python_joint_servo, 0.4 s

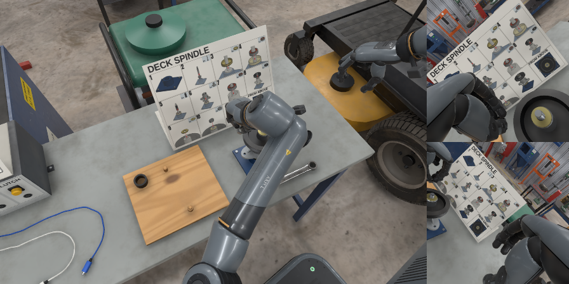R joints 31 106 -20 122 -87 57 -152, 479 -248 285, 1 0 -100, 98 18 1, 44, tips 17 17 123, 26 77 125, 6 77 125, -13 40 67. L joints 48 36 -46 113 33 -89 54, 588 35 196, 1 1 -100, -98 20 -1, 3, tips 17 -37 122, 24 -54 123, 6 -60 124, -14 -43 56. Torso joints 728. Base. Camera 280 351 822, 43 -30 -85, -59 -81 -1
right.servo_j([0.544, 1.859, -0.344, 2.122, -1.519, 0.992, -2.647])
right.gripper.move(0.044)
right.move_thumb(0.017, 0.017, 0.123)
right.move_index(0.026, 0.077, 0.125)
right.move_middle(0.006, 0.077, 0.125)
right.move_ring(-0.013, 0.040, 0.067)
left.servo_j([0.845, 0.629, -0.800, 1.972, 0.570, -1.552, 0.944])
left.gripper.move(0.003)
left.move_thumb(0.017, -0.037, 0.122)
left.move_index(0.024, -0.054, 0.123)
left.move_middle(0.006, -0.060, 0.124)
left.move_ring(-0.014, -0.043, 0.056)
torso.move(0.728)
base.move(0.000, 0.000, 0.000)

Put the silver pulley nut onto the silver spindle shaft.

right.servo_j([0.546, 1.857, -0.344, 2.122, -1.520, 0.994, -2.646])
right.gripper.move(0.043)
right.move_index(0.026, 0.076, 0.125)
right.move_ring(-0.013, 0.040, 0.066)
left.servo_j([0.924, 0.511, -0.881, 1.992, 0.509, -1.721, 1.145])
left.gripper.move(0.000)
left.move_thumb(0.017, -0.043, 0.120)
left.move_middle(0.006, -0.056, 0.123)
left.move_ring(-0.013, -0.043, 0.056)
